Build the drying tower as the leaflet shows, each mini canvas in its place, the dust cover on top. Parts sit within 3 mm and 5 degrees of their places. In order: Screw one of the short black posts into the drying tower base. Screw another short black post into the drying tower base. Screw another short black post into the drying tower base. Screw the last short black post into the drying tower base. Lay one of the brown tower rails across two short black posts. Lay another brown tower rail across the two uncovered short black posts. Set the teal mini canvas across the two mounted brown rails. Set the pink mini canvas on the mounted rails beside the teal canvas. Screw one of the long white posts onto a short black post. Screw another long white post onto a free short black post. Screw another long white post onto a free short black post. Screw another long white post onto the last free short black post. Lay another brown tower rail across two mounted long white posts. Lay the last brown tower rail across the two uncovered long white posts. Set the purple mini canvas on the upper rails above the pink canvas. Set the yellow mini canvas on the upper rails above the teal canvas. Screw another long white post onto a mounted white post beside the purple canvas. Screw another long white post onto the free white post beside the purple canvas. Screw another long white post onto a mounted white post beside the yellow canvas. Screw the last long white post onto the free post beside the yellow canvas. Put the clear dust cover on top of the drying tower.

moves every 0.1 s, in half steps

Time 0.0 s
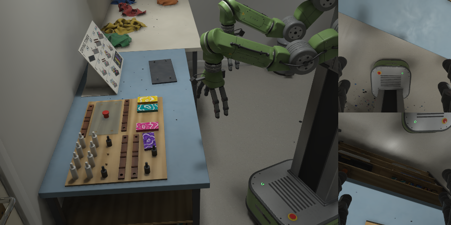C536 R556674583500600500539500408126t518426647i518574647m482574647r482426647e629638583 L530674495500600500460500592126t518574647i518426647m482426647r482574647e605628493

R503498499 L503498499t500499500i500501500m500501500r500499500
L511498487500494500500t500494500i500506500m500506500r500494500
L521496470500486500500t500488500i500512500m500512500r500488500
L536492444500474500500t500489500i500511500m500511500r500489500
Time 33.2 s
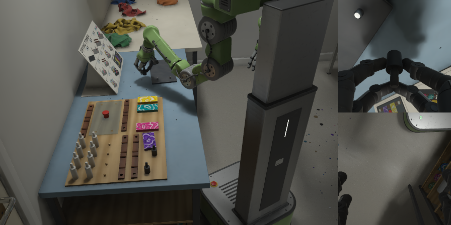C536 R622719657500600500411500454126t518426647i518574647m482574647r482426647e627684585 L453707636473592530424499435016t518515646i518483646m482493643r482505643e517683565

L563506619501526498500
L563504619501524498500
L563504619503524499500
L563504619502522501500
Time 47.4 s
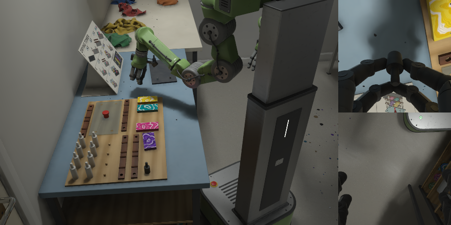C536 R622719657500600500411500454126t518426647i518574647m482574647r482426647e627684585 L448704605476597509463499407016t518516646i518484646m482493643r482505643e519676556

L566498612502556501500
L572498610503552499500
L574502604503544499500
L569512591501536498500
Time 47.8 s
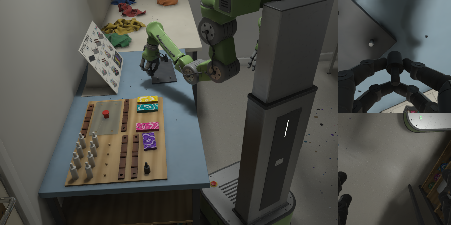C536 R622719657500600500411500454126t518426647i518574647m482574647r482426647e627684585 L463705627480597517433499425016t518516646i518484646m482493643r482505643e520676562

L552526563501524498500
L530532534503514499500
L514524513
hold
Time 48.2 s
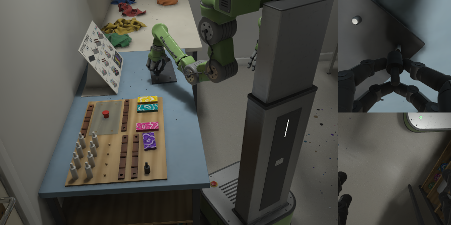C536 R622720657500600500411500454126t518426647i518574647m482574647r482426647e627684585 L469710635482597519427500432016t518516646i518484646m482493643r482505643e522678565

hold
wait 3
L499500497
hold
L500498496
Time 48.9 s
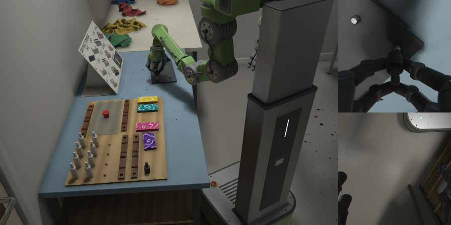C536 R622720657500600500411500454126t518426647i518574647m482574647r482426647e627684585 L468710634482597519427500432016t518516646i518484646m482493643r482505643e522678565

hold
L501498498
hold
L501500498499500502500
L503502495
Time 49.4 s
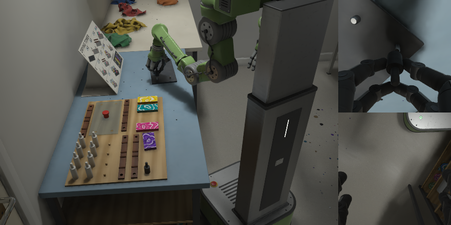C536 R622719657500600500411500454126t518426647i518574647m482574647r482426647e627684585 L468710634482597519427500432016t518516646i518484646m482493643r482505643e522678564

L504506491500500504500
L503508490500498504500
L503508493
L502508496499500502500
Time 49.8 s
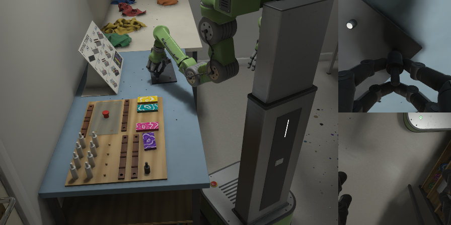C536 R622719657500600500411500454126t518426647i518574647m482574647r482426647e627684585 L469712633480596519428498431016t518516646i518484646m482493643r482505643e523679563

L501510498
L501510498
L501508498
L501510498
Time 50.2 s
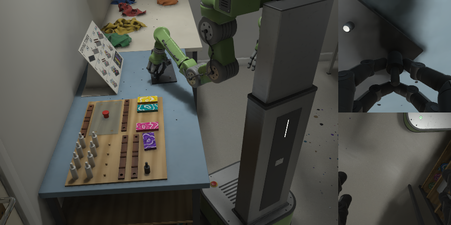C536 R622720657500600500411500454126t518426647i518574647m482574647r482426647e627684585 L469714633479596518427497431016t518516646i518484646m482493643r482505643e524680562

L501510498
L501510498
L501506498
hold
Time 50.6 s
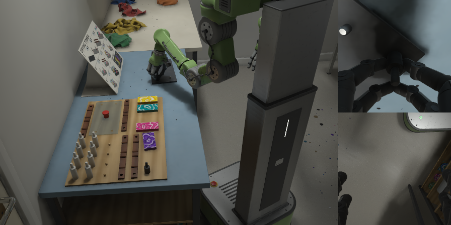C536 R622719657500600500411500454126t518426647i518574647m482574647r482426647e627684585 L469716633479596518427497431016t518516646i518484646m482493643r482505643e524681562

hold
Lt500494498i500508498m500503499r500497499
L501498498t500501500i500501500m500501500r500499500
L501496498i500499500m500499500r500501500
L501494498t500501500i500499500m500498500r500502500
L500478500t500501500i500498500m500498500r500502500
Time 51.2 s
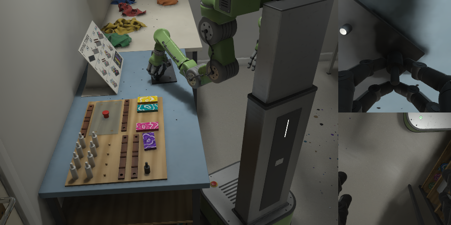C536 R622720657500600500411500454126t518426647i518574647m482574647r482426647e627684585 L469716633479596518427497431020t518518646i518482647m482492643r482507643e524681562

L499458497t500502500i500498500m500497500r500503500
L491430487502496501500t500509500i500491500m500488502r500514502
L478414472502490501500i500492500m500486502r500516503
L456416443502480501500t500505500i500495500m500488502r500514503
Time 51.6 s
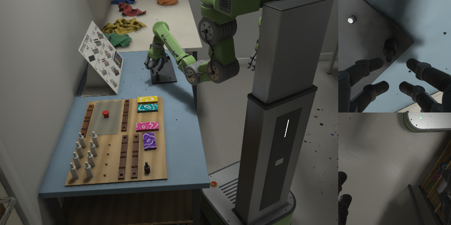C536 R622720657500600500411500454126t518426647i518574647m482574647r482426647e627684585 L467703630478596519429498429034t518525647i518475647m482482645r482518645e522676563

L438434417502472501500m500492502
L425458397501462503500r500504501
L423476388501454503500
L426488382502446505500m500499500
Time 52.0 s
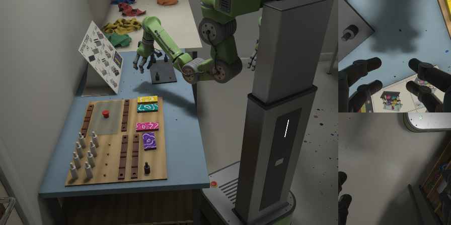C536 R622719657500600500411500454126t518426647i518574647m482574647r482426647e627684585 L452693611473595514449498414036t518526647i518474647m482474647r482525647e519673559

L432496379502442505500r500501500
L440504380499442506500
L448506382499440506500
L457508386499440506500e499508479
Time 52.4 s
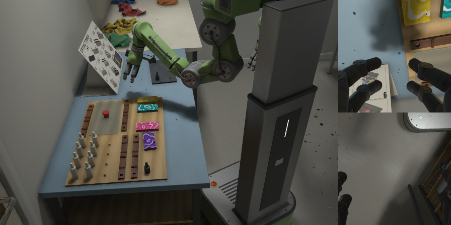C536 R622719657500600500411500454126t518426647i518574647m482574647r482426647e627684585 L439693587466594503488499401036t518526647i518474647m482474647r482526647e517675553

L463508387499440506500e500504478
L470506388498440508500
L476506389497440507500
L484506390497442507500
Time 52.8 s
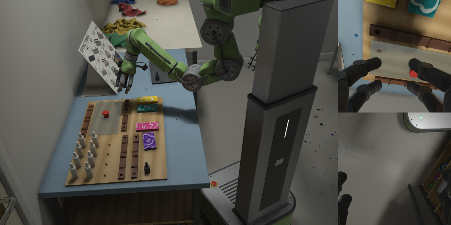C536 R622719657500600500411500454126t518426647i518574647m482574647r482426647e627684585 L432695564464592488530499405036t518526647i518474647m482474647r482526647e517676549

L488506390497442505500
L495506391497442505500
L501506392496440505500
L508506391496440505500
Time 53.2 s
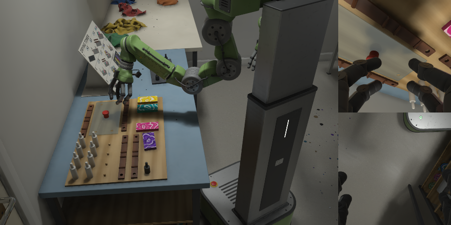C536 R622719657500600500411500454126t518426647i518574647m482574647r482426647e627684585 L431696541469591472566499425036t518526647i518474647m482474647r482526647e516678545

L513506389494440504500
L518506389494442504500
L525506388494442504500
L532506387494442504500
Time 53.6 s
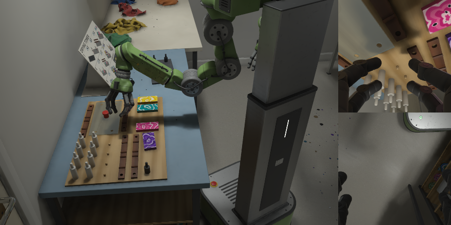C536 R622719657500600500411500454126t518426647i518574647m482574647r482426647e627684585 L434698517481589459591499458036t518526647i518474647m482474647r482526647e514678542

L538508385492442503500
L546508382493442501500
L554506379493442501500e494494471
L562506376494444499500e496494467
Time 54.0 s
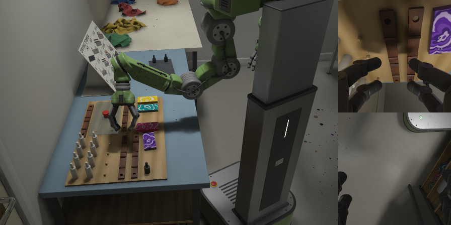C536 R622719657500600500411500454126t518426647i518574647m482574647r482426647e627684585 L444699493499587451600500499036t518526647i518474647m482474647r482526647e512678536

L567506379494448499500e497498465
L571508383494454499500e501502465
L571506394494462499500e502504468
L560504418496472498500e506502474
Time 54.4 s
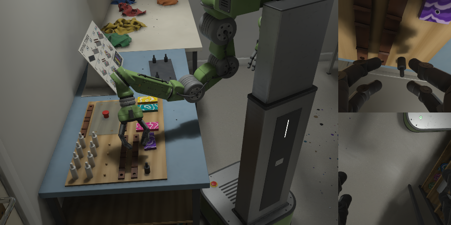C536 R622719656500600500411500454126t518426647i518574647m482574647r482426647e627684585 L458701469517585451595500532036t518526647i518474647m482474647r482526647e512678529

L543502443498482499500e504502482
L523500471498492499500e504500491
hold
hold
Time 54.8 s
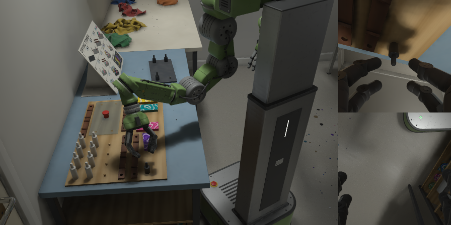C536 R622719656500600500411500454126t518426647i518574647m482574647r482426647e627684585 L464701461521585452592500539036t518526647i518474647m482474647r482526647e513678526

hold
hold
L502500501
hold
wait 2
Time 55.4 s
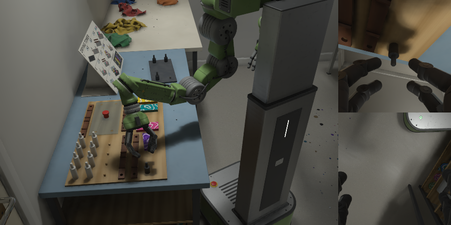C536 R622719656500600500411500454126t518426647i518574647m482574647r482426647e627684585 L464702462521585451592500539036t518526647i518474647m482474647r482526647e513678526

L504508495
L507518486
L509530477
L511536472
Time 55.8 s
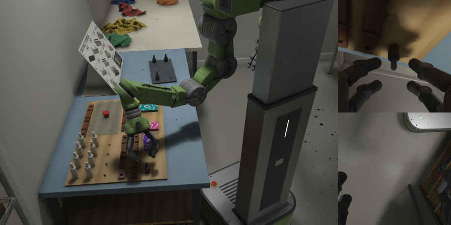C536 R622719656500600500411500454126t518426647i518574647m482574647r482426647e627684585 L465705459521585451592499539036t518526647i518474647m482474647r482526647e513680526

L511542472499500502500
L512542475
L510534480
L510524485
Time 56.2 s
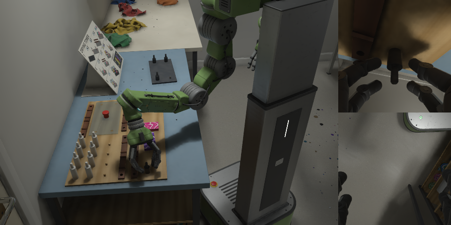C536 R622719656500600500411500454126t518426647i518574647m482574647r482426647e627684585 L467714453521585451592500539036t518526647i518474647m482474647r482526647e515684525

L506514492
hold
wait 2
Lt500495500i500506500m500506500r500494500
Lt500489500i500511500m500511500r500489500
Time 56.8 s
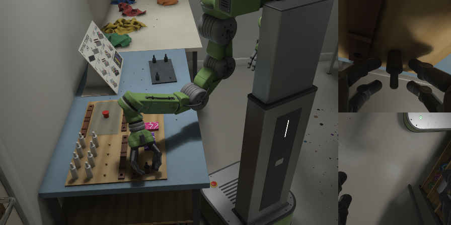C536 R622719656500600500411500454126t518426647i518574647m482574647r482426647e627684585 L467715453521585451592500539034t518525647i518475647m482475647r482525647e515685525

Lt500489500i500512500m500512500r500488500
Lt500496499i500506498m500506498r500494498
Lt500494497i500511496m500510496r500490496
Lt500489495i500516493m500514494r500486494
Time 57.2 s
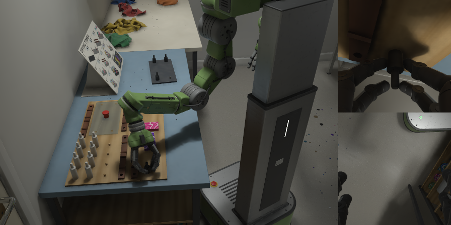C536 R622719656500600500411500454126t518426647i518574647m482574647r482426647e627684585 L467715453521585451592500539018t518518646i518483646m482487645r482513645e515685525

hold
Lt500488496i500515494r500492497
hold
hold
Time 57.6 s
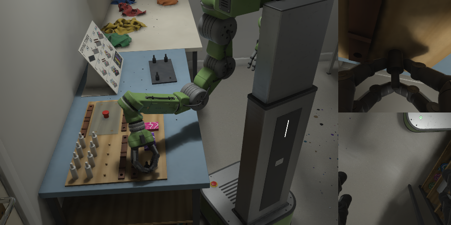C536 R622719656500600500411500454126t518426647i518574647m482574647r482426647e627684585 L467715453521585451592500539016t518516646i518484646m482494643r482506643e515685525

L502478501
L500454504t500492497i500511497m500501500r500499500
L493428519500504500500t500495499i500506499m500497502r500503502
L484414539500508500500
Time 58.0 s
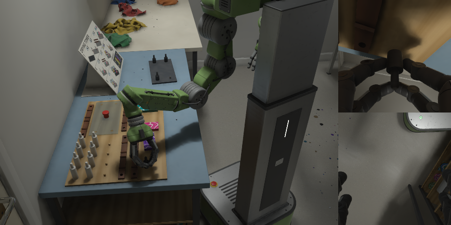C536 R622719656500600500411500454126t518426647i518574647m482574647r482426647e627684585 L467707454520585451592500538017t518516646i518483646m482493643r482507643e514682525

L472412568500514500500t500495498i500508497m500499500r500501500
L461426595500518500500t500493497i500511496m500502499r500499499
L454442613501526498500i500512495m500504498r500497498
L453456622501530498500t500491496i500513495m500505498r500496498
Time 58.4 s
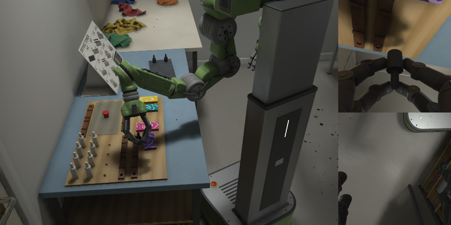C536 R622719656500600500411500454126t518426647i518574647m482574647r482426647e627684585 L460693468515585449596501529017t518516646i518483646m482492643r482508643e514675530

L454468624501534498500t500490496i500515495m500505498r500495498
L455476625500536500500t500489495i500516494m500506497r500493497
L459482627502540501500t500489496
L461484628502544501500
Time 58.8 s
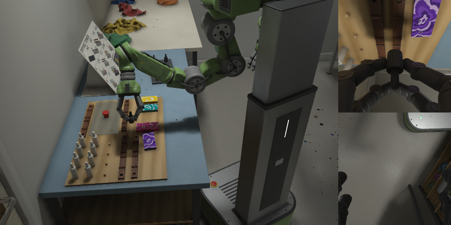C536 R622719657500600500411500454126t518426647i518574647m482574647r482426647e627684585 L449687497500584446600500500016t518516646i518484646m482494643r482506643e516672538

L465486629503546499500
L468488631501548498500
L473488631500548500500
L479486632502550501500
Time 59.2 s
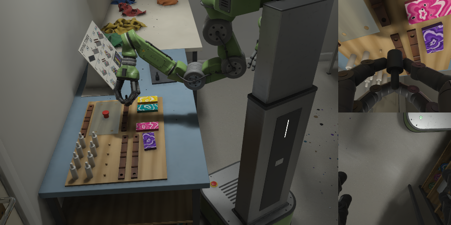C536 R622719657500600500411500454126t518426647i518574647m482574647r482426647e627684585 L442684524483584449595500468016t518516646i518484646m482494643r482506643e518671545

L484486634503550499500
L491486635503552499500
L500488633502552501500
L509488633502552501500
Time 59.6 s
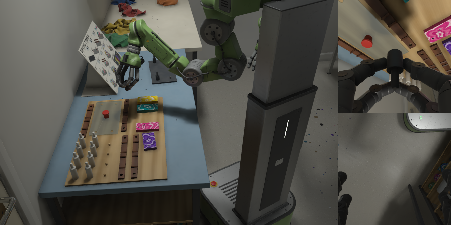C536 R622719657500600500411500454126t518426647i518574647m482574647r482426647e627684585 L439681548468584457580500440016t518516646i518484646m482494643r482506643e519671550

L518488633500552500500
L525490632503552499500
L538494629503550499500
L546496626502548501500
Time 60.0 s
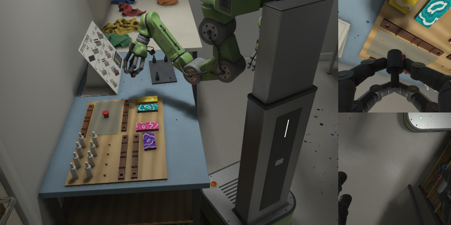C536 R622719657500600500411500454126t518426647i518574647m482574647r482426647e627684585 L444679579454585473551500414016t518516646i518484646m482494643r482506643e521671556

L557500623500548500500
L565504618501546498500
L575510612503544499500
L580516605503540499500
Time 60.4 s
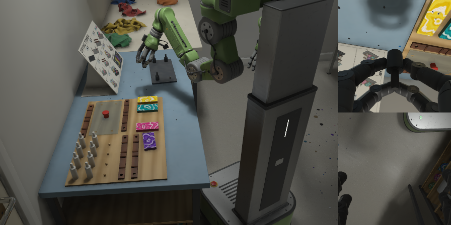C536 R622719657500600500411500454126t518426647i518574647m482574647r482426647e627684585 L455680601448585486525499403016t518516646i518484646m482494643r482506643e525673560

L586526599501536498500
L588536593501534498500
L586552584502530501500
L581566572503524499500
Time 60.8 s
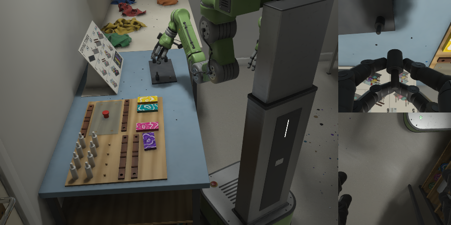C536 R622720657500600500411500454126t518426647i518574647m482574647r482426647e627684585 L474687623446584501498500400016t518516646i518484646m482494643r482506643e530678563

L567584554501518498500
L551592538501512498500
L530584521
L514562509503504499500
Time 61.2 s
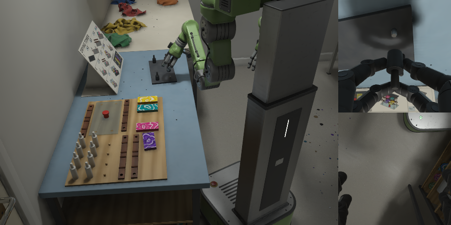C536 R622720657500600500411500454126t518426647i518574647m482574647r482426647e627684585 L485705632447585505489499401016t518516646i518484646m482494643r482506643e534687562

L504534502
hold
hold
hold
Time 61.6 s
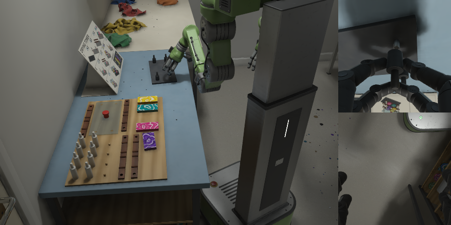C536 R622720657500600500411500454126t518426647i518574647m482574647r482426647e627684585 L485709633447585507488500401016t518516646i518484646m482494643r482506643e534689561

hold
hold
hold
L500498496
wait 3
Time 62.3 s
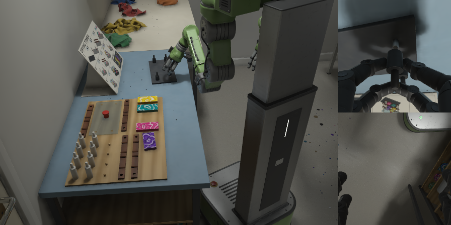C536 R622720657500600500411500454126t518426647i518574647m482574647r482426647e627684585 L485709632447585507488500401016t518516646i518484646m482494643r482506643e534689560

L501502498499500502500
L504504497
L506508496498498504500
L506508496496498503500
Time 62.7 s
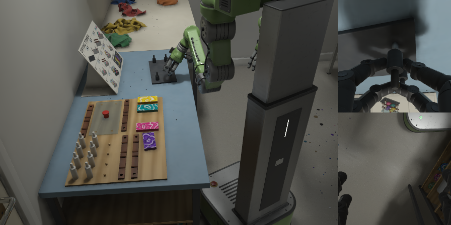C536 R622720657500600500411500454126t518426647i518574647m482574647r482426647e627684585 L486710632446584505489499401016t518516646i518484646m482494643r482506643e535689560

L504510497496498503500
L501508498
L501510498
L501508498
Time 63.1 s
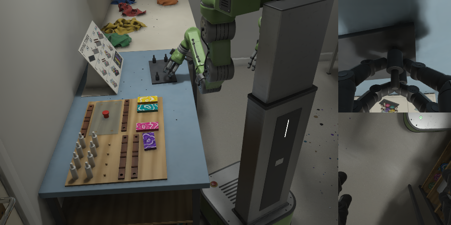C536 R622720657500600500411500454126t518426647i518574647m482574647r482426647e627684585 L486713632445583504489498401016t518516646i518484646m482494643r482506643e535689560

L501510498
L501510498
L501510498
L500508500
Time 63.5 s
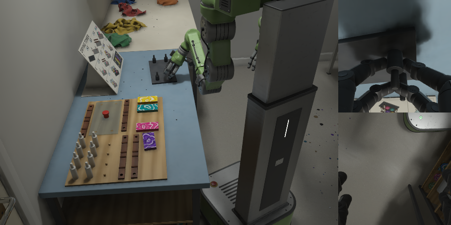C536 R622720657500600500411500454126t518426647i518574647m482574647r482426647e627684585 L486715632445583504489498401016t518516646i518484646m482494643r482506643e535690559

L498506499
L499502497
Lt500491497i500513496m500503499r500497499
Lt500490496i500515495m500505498r500495498
Lt500493497i500510497m500500501r500499500
Lt500496499i500505499m500501500r500499500
Lt500500501i500501500m500501500r500499500
L501498498t500501500i500499500m500500499r500501500
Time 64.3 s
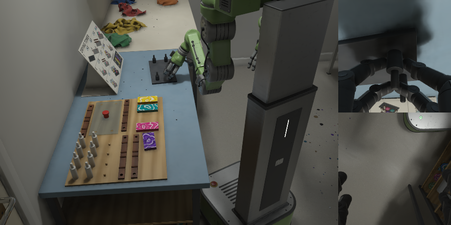C536 R622720657500600500411500454126t518426647i518574647m482574647r482426647e627684585 L486715632445584504489498401018t518517647i518483647m482493644r482507644e535690559

Lt500501499i500499499m500499499
L501488498t500502499i500498499m500498499r500502499
L499470497t500503500i500498500m500497500r500503500
L497442496t500508500i500492500m500487502r500513502
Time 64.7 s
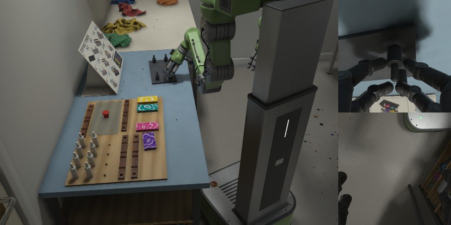C536 R622720657500600500411500454126t518426647i518574647m482574647r482426647e627684585 L486711632445584504489498401024t518520646i518480646m482490643r482510643e535690560

L491412496t500506501i500494501m500486503r500514503
L473394487501504498500t500504500m500488502r500512502
L450392476499508497500m500493502
L423404461500512496500i500499500m500496501r500504501
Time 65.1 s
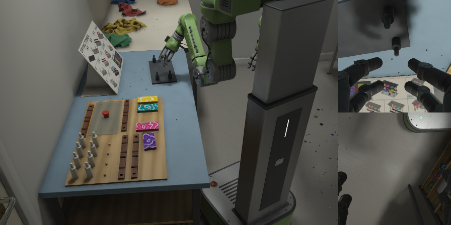C536 R622720657500600500411500454126t518426647i518574647m482574647r482426647e627684585 L479691629447584507485498401034t518525646i518475647m482477646r482523646e532682564

L404424450499514493500
L394446438497518492500
L392464430497522492500
L391476423497526492500
